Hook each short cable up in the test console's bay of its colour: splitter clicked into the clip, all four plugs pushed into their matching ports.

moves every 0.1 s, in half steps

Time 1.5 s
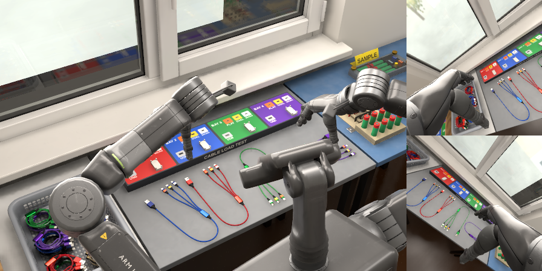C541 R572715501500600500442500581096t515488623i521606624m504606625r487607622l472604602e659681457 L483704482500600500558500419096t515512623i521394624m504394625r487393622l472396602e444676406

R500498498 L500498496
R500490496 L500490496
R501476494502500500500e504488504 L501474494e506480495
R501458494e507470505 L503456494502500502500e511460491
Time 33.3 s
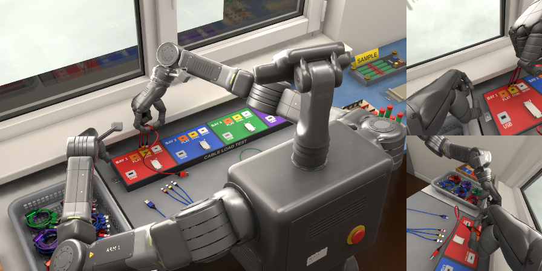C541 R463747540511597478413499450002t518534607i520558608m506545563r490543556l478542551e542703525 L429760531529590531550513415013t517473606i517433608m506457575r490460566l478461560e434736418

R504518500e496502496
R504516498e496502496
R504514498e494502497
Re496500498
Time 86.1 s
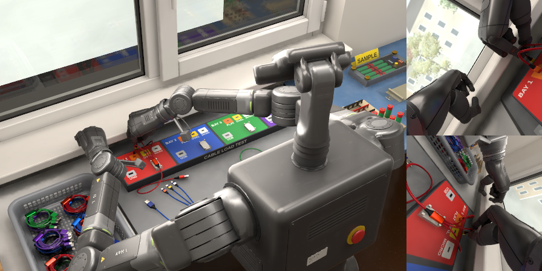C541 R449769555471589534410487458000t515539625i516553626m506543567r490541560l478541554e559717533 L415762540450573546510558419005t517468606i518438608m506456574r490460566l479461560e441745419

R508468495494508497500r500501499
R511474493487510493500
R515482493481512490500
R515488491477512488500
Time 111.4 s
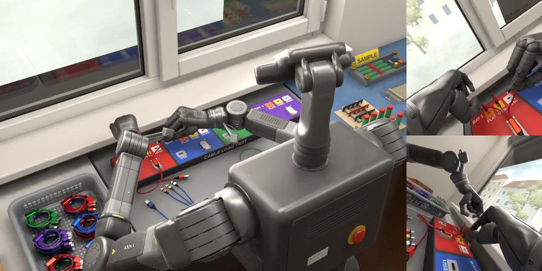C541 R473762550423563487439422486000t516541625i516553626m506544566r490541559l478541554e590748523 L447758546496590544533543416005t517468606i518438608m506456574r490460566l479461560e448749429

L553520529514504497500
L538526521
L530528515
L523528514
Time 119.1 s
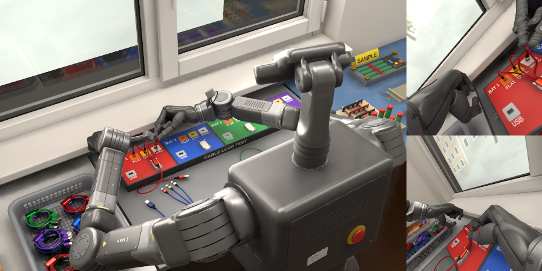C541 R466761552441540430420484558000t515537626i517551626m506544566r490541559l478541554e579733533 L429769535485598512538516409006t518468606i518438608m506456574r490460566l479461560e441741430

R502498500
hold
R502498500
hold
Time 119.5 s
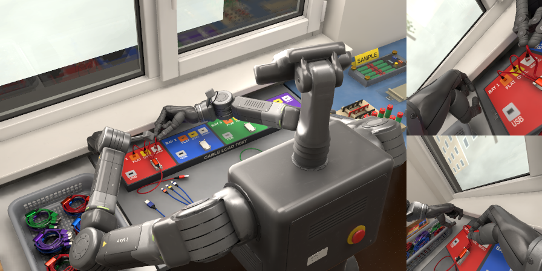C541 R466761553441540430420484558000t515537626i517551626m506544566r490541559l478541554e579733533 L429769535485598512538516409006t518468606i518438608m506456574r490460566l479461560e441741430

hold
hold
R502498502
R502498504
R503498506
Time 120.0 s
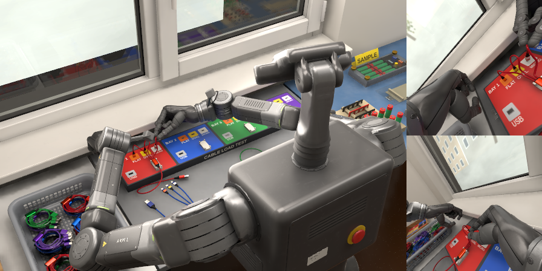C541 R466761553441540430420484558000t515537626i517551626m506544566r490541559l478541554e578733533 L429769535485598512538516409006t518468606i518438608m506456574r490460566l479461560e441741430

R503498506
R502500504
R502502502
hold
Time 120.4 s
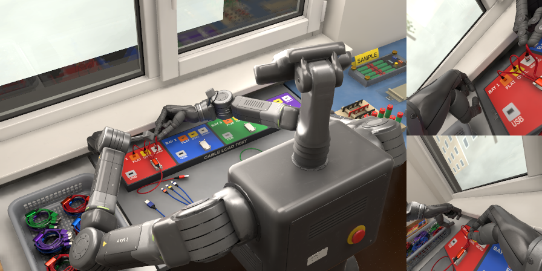C541 R466762554441540430420484558000t515537626i517551626m506544566r490541559l478541554e577733532 L429769535485598512538516409006t518468606i518438608m506456574r490460566l479461560e441741430

hold
hold
R502500498
hold
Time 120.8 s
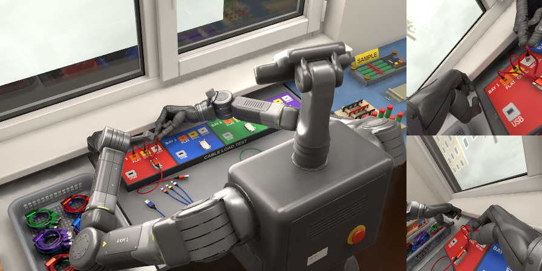C541 R466762554441540430420484558000t515537626i517551626m506544566r490541559l478541554e577733532 L429769535485598512538516409006t518468606i518438608m506456574r490460566l479461560e441741430

R502502500
R502502500
hold
hold
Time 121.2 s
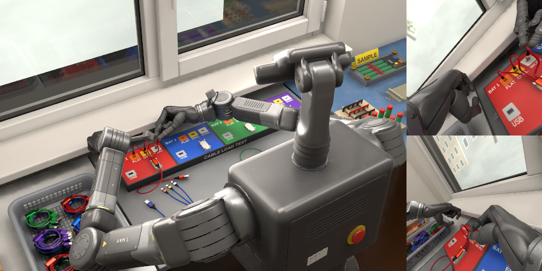C541 R466763554441540430421484558000t515537626i517551626m506544566r490541559l478541554e577733532 L429769535485598512538516409006t518468606i518438608m506456574r490460566l479461560e441741430

hold
R500498502498500498500
R499498506494500497500
R499498506491500495500
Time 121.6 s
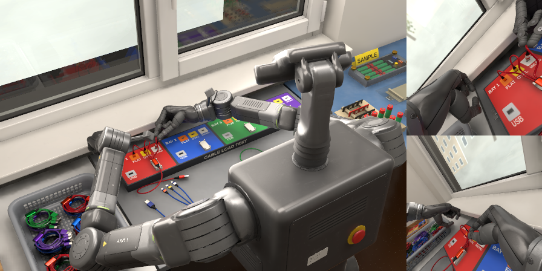C541 R466763555441539429420487559000t515537626i517551626m506544566r490541559l478541554e576733532 L429769535485598512538516409006t518468606i518438608m506456574r490460566l479461560e441741430

R499498508491500495500
R499500512491500495500
R499500514494500497500
R501500514496498498500
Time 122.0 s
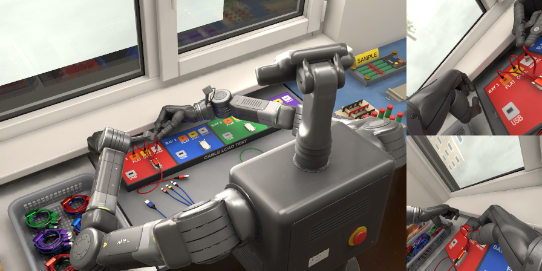C541 R465762555441538428421492561000t515537626i517551626m506544566r490541559l479541554e574732532 L429769535485598512538517409006t518468606i518438608m506456574r490460566l479461560e441741430

hold
R503502512
hold
hold
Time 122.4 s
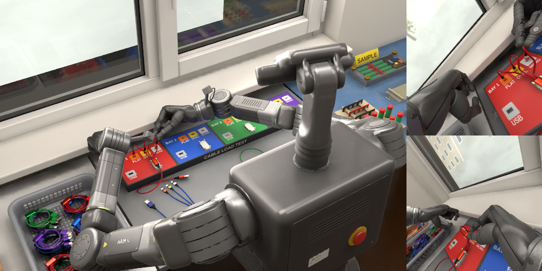C541 R465762555441538429421492561000t515537626i517551626m506544566r490541559l479541554e575732532 L429769535485598512538517409006t518468606i518438608m506456574r490460566l479461560e441741430

R507502507500506502500
R508502503504518504500
R512500497506522503500
R513496493507522505500
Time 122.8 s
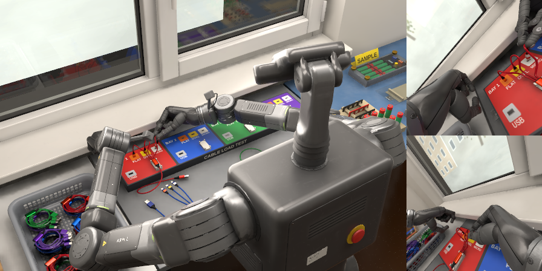C541 R465763556433539437429489569000t515537626i517551626m506544566r490541559l479541554e582734533 L429770535485598511538516409006t518468606i518438608m506456574r490460566l479461560e441741430

R509494493504516504500t501511497i501494498
R505496493m500500501
Rr499500501l500500501
Rt501510497
Rm500500501
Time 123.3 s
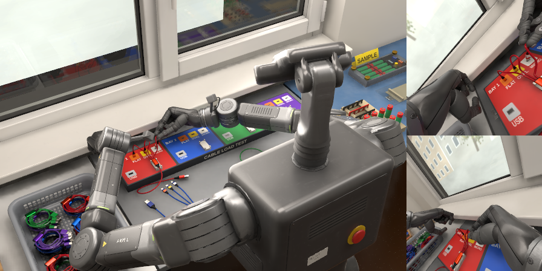C541 R466763555428540443434487574000t515538626i517552626m506544567r490541560l478541554e587735533 L429769535485598512538516409006t518468606i518438608m506456574r490460566l479461560e441741430

hold
hold
R498490496507486491500
R493482495512474483500
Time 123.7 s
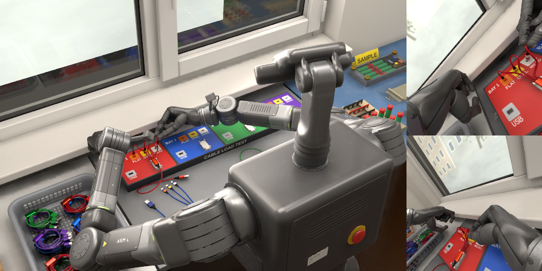C541 R466762555433544440429488569000t515538626i517552626m506544568r490541560l478541555e586734534 L429769535485598512538516409006t518468606i518438608m506456574r490460566l479461560e441741430

R489480495516470480500
R491488493514472481500
R493490493512476481500
R495492494511480485500
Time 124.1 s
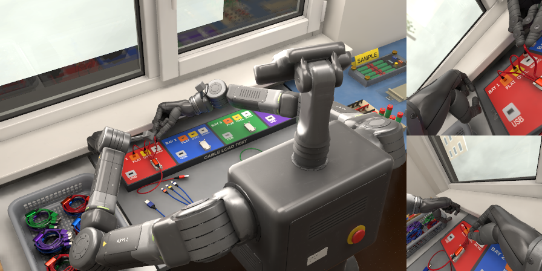C541 R465761554450556434417492555000t515538626i517552626m506544568r490541560l478541555e577724537 L429769535485598512538516409006t518468606i518438608m506456574r490460566l479461560e441741430

R498494496507490491500
hold
hold
hold
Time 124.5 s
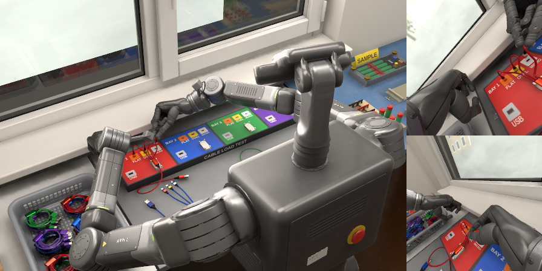C541 R465760553456560434414494551000t515538626i517552626m506544568r490541560l478541555e575722537 L429769535485598512538516409006t518468606i518438608m506456574r490460566l479461560e441741430

hold
R504498498
R504500496
R505500493
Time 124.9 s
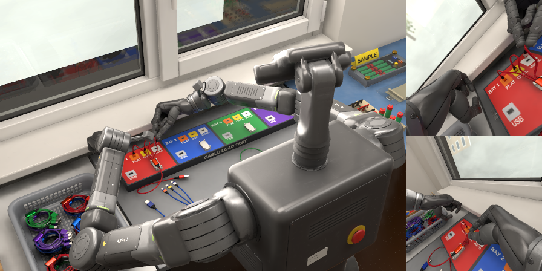C541 R465761553456560434415494551000t515538626i517552626m506544568r490541560l478541555e575722537 L429769535485598512538516409006t518468606i518438608m506456574r490460566l479461560e441741430

R503500494
R503500494
R503500494
hold
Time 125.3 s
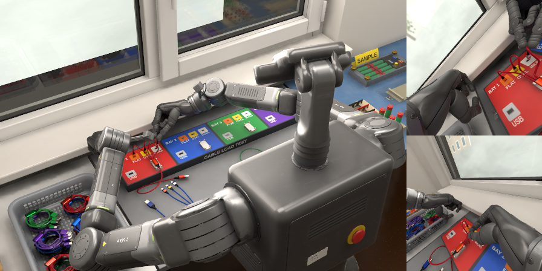C541 R465761552456560434415494551000t515538626i517552626m506544568r490541560l478541555e576722538 L429769535485598512538516409006t518468606i518438608m506456574r490460566l479461560e441741430

hold
R502498498
hold
hold
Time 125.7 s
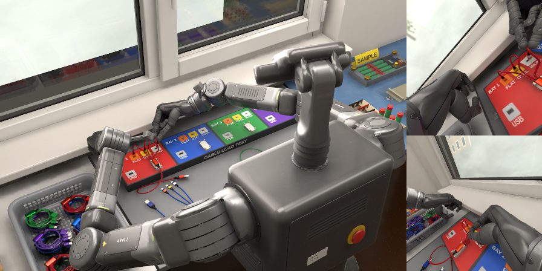C541 R465761552456560434415494551000t515538626i517552626m506544568r490541560l478541555e576723538 L429769535485598512538516409006t518468606i518438608m506456574r490460566l479461560e441741430

hold
R500498498
hold
R498498498
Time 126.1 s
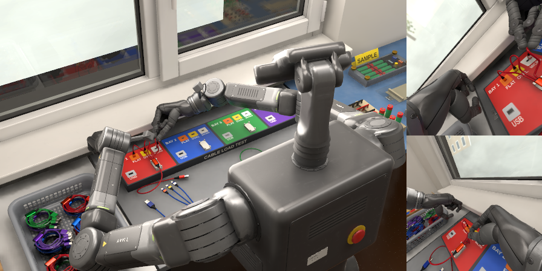C541 R465761552456560434414494551000t515538626i517552626m506544568r490541560l478541555e576723537 L429769535485598512538516409006t518468606i518438608m506456574r490460566l479461560e441741430

hold
hold
hold
R500496500
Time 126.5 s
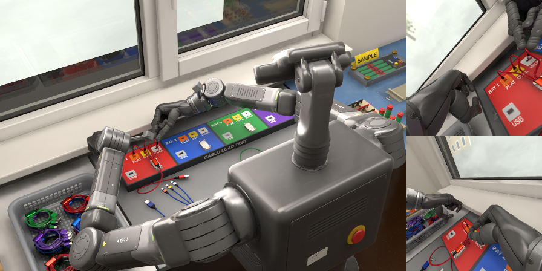C541 R465761552456560434415494551000t515538626i517552626m506544568r490541560l478541555e576723537 L429769535485598512538516409006t518468606i518438608m506456574r490460566l479461560e441741430

R498496500
R496496500
hold
hold
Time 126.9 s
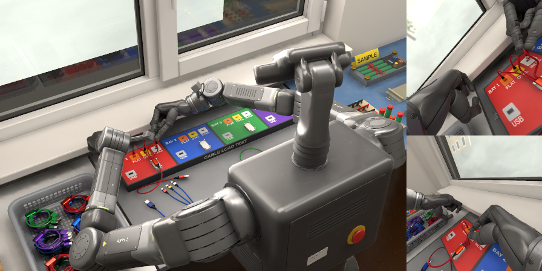C541 R464761552456560434414494551000t515538626i517552626m506544568r490541560l478541555e574722537 L429769535485598512538516409006t518468606i518438608m506456574r490460566l479461560e441741430

hold
hold
R500498498
R500500498
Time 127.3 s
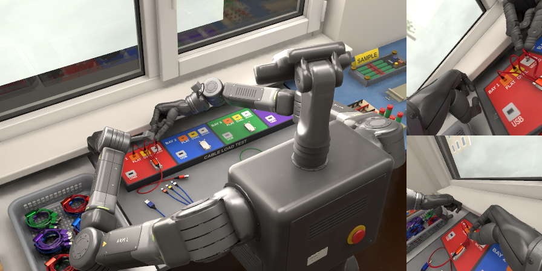C541 R464761552456560434415494551000t515538626i517552626m506544568r490541560l478541555e574722537 L429769535485598512538516409006t518468606i518438608m506456574r490460566l479461560e441741430

hold
R502500498
R500500498
hold
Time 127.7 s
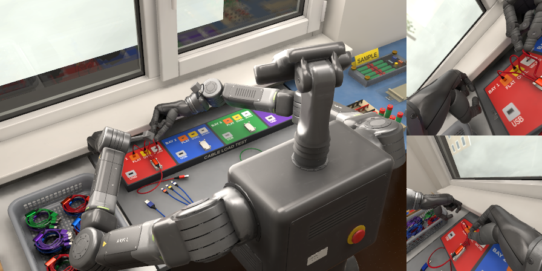C541 R463762552456560434415494552000t515538626i517552626m506544568r490541560l478541555e574723537 L429769535485598512538516409006t518468606i518438608m506456574r490460566l479461560e441741430

hold
R502498500
hold
R502498498
hold
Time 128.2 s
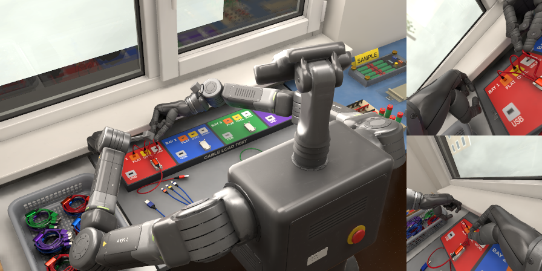C541 R463762552456560434414494551000t515538626i517552626m506544568r490541560l478541555e574723537 L429769535485598512538516409006t518468606i518438608m506456574r490460566l479461560e441741430

hold
hold
R500494500
R498492500
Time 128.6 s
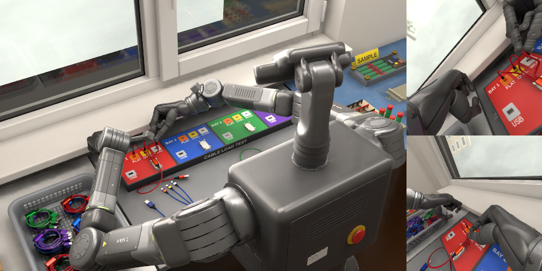C541 R463762552456560434415494552000t515538626i517552626m506544568r490541560l478541555e573723537 L429769535485598512538516409006t518468606i518438608m506456574r490460566l479461560e441741430

R496492500
R496496500
hold
hold
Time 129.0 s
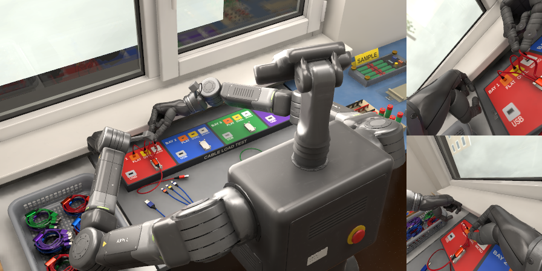C541 R462761553456560434414494551000t515538626i517552626m506544568r490541560l478541555e572722536 L429769535485598512538516409006t518468606i518438608m506456574r490460566l479461560e441741430

hold
R502498500
hold
R500500498
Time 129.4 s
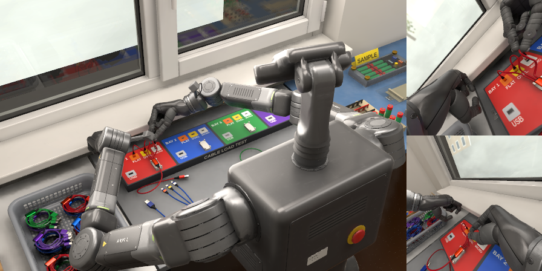C541 R462761553456560434415494551000t515538626i517552626m506544568r490541560l478541555e572722536 L429769535485598512538516409006t518468606i518438608m506456574r490460566l479461560e441741430

hold
R500500498
hold
hold
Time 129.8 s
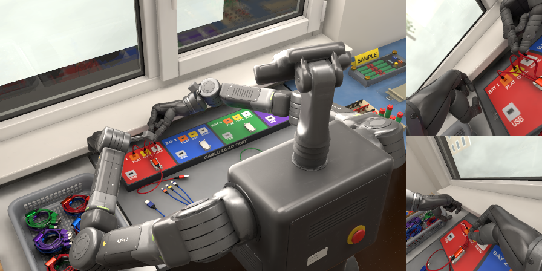C541 R462762553456560434414494551000t515538626i517552626m506544568r490541560l478541555e571723536 L429769535485598512538516409006t518468606i518438608m506456574r490460566l479461560e441741430

hold
hold
R502500500
hold
R502502502
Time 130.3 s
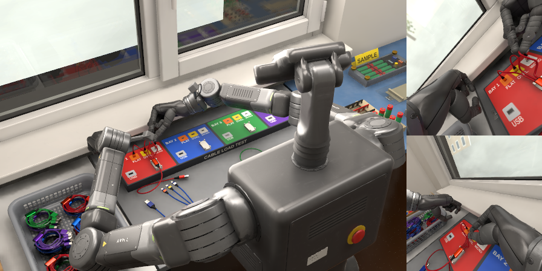C541 R462762553456560434415494552000t515538626i517552626m506544568r490541560l478541555e571723536 L429769535485598512538516409006t518468606i518438608m506456574r490460566l479461560e441741430

R502502502
R502502502
R504500502
hold
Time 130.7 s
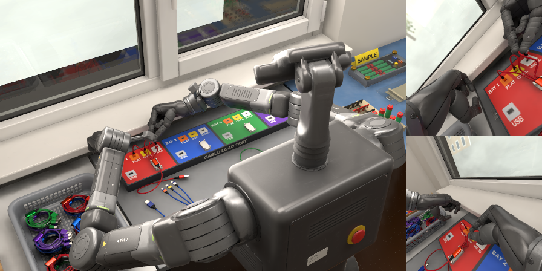C541 R462763553456560434415494552000t515538626i517552626m506544568r490541560l478541555e571723535 L429769535485598512538516409006t518468606i518438608m506456574r490460566l479461560e441741430

hold
hold
R502496498
R500494496
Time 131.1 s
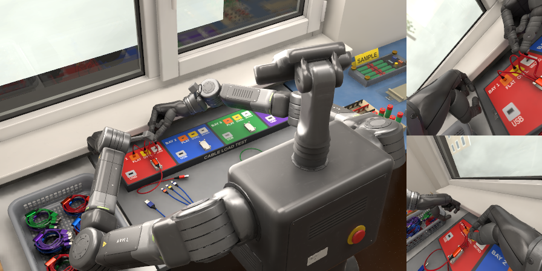C541 R462763553456560434415494552000t515538626i517552626m506544568r490541560l478541555e571723536 L429769535485598512538516409006t518468606i518438608m506456574r490460566l479461560e441741430

R499492494
R499490492
hold
hold
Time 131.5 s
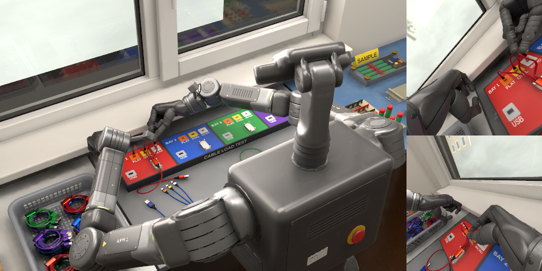C541 R462762553456560434414494551000t515538626i517552626m506544568r490541560l478541555e571723536 L429769535485598512538516409006t518468606i518438608m506456574r490460566l479461560e441741430

hold
R500498500498498504500
R500500500499498508500
R502502498499500508500
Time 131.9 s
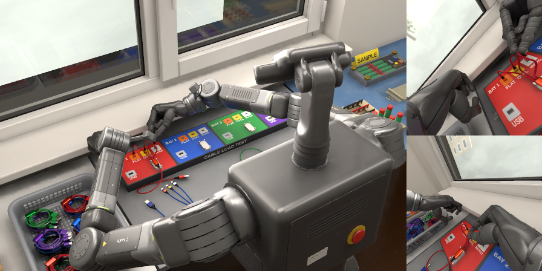C541 R461762553454558433414491551000t515538626i517552626m506544568r490541560l478541555e570724535 L429769535485598512538516409006t518468606i518438608m506456574r490460566l479461560e441741430

R502500500499502508500
R502500500499500508500
R502502500499500508500
R500500500499500506500
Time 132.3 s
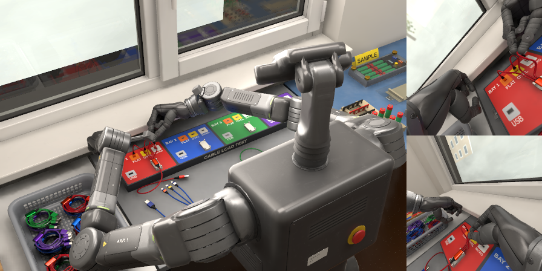C541 R461762553451555433415487551000t515538626i517552626m506544568r490541560l478541555e571727534 L429769535485598512538516409006t518468606i518438608m506456574r490460566l479461560e441741430

hold
hold
R506498499500508502500
R512496499500518502500t501511497i501493498e547504514
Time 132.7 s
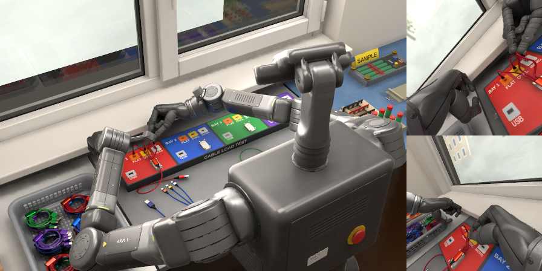C541 R461762553447555436418486555000t515538626i517552626m506544568r490541560l478541555e572728534 L429770535485598512538516409006t518468606i518438608m506456574r490460566l479461560e441741430

R514494497500520504500e552502515
R512492495500518504500t501510497i501494498
R508496495
hold
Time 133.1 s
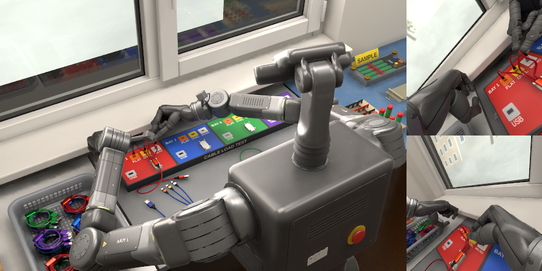C541 R463762553440554442424484563000t515537626i517551625m506544568r490541560l478541555e581728536 L429769535485598512538516409006t518468606i518438608m506456574r490460566l479461560e441741430

Rt501512497i501494498
hold
hold
R502498498502500502500
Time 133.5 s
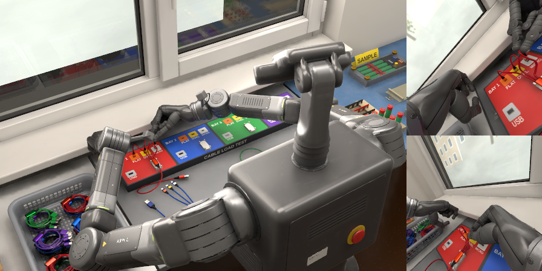C541 R463762553440554441424484563000t515537626i517551625m506544568r490541560l478541555e581728536 L429769535485598512538516409006t518468606i518438608m506456574r490460566l479461560e441741430

R500498498
R498498498504500504500
R498498498504500504500
R500500496504500504500
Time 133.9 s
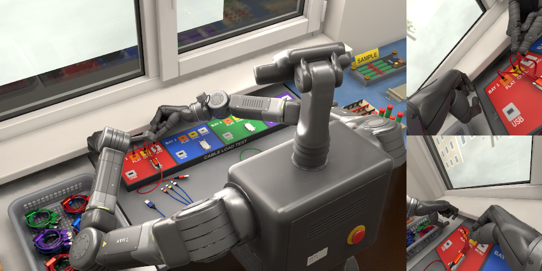C541 R462762553439555443425481563000t515537626i517551625m506544568r490541560l478541555e581729536 L429769535485598512538516409006t518468606i518438608m506456574r490460566l479461560e441741430

R500500496504500502500
hold
hold
hold
R502494500
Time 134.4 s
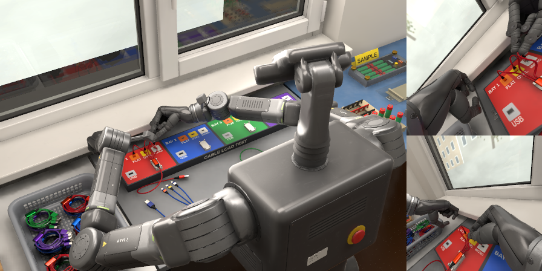C541 R462762553438555444425480562000t515537626i517551625m506544568r490541560l478541555e581729535 L429769535485598512538516409006t518468606i518438608m506456574r490460566l479461560e441741430

R504492500498500498500
R506494501494500497500
R508496501492502497500
R506498501
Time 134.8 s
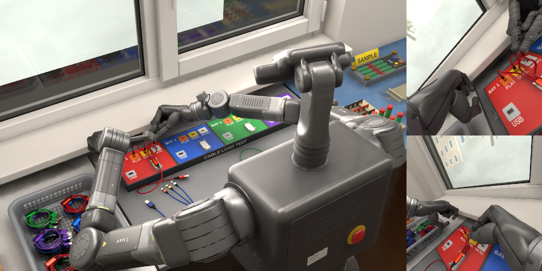C541 R462762553439554442425483564000t515537626i517551625m506544568r490541560l478541555e581728536 L429769535485598512538516409006t518468606i518438608m506456574r490460566l479461560e441741430

R504498500
hold
hold
hold
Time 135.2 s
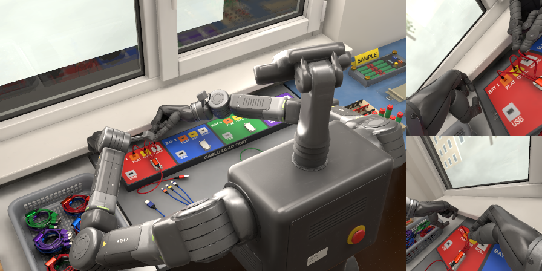C541 R463762553439554442425484564000t515537626i517551625m506544568r490541560l478541555e581728536 L429769535485598512538516409006t518468606i518438608m506456574r490460566l479461560e441741430

hold
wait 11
R502500500
hold
R502500498
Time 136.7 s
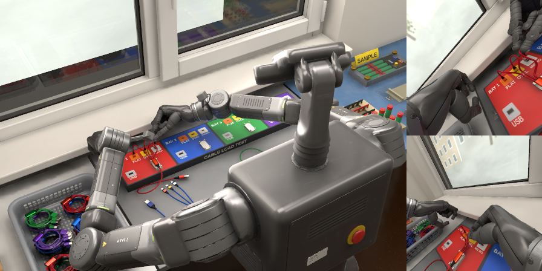C541 R463762553439554442425484564000t515537626i517551625m506544568r490541560l478541555e581728536 L429769535485598512538516409006t518468606i518438608m506456574r490460566l479461560e441741430

hold
hold
hold
R504498500
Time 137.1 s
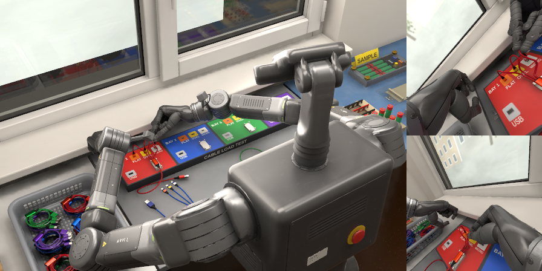C541 R463762553439554442425484564000t515537626i517551625m506544568r490541560l478541555e581728536 L429769535485598512538516409006t518468606i518438608m506456574r490460566l479461560e441741430

hold
R506498497
R506498497
hold
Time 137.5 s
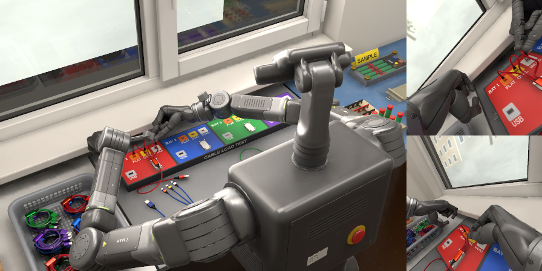C541 R464762553439554442425484564000t515537626i517551625m506544568r490541560l478541555e582729536 L429769535485598512538516409006t518468606i518438608m506456574r490460566l479461560e441741430

hold
hold
hold
R504498498
hold
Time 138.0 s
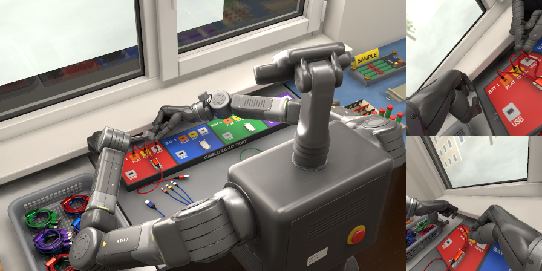C541 R464762553439554442425484564000t515537626i517551625m506544568r490541560l478541555e582729536 L429769535485598512538516409006t518468606i518438608m506456574r490460566l479461560e441741430

hold
R502500498
hold
R502500500
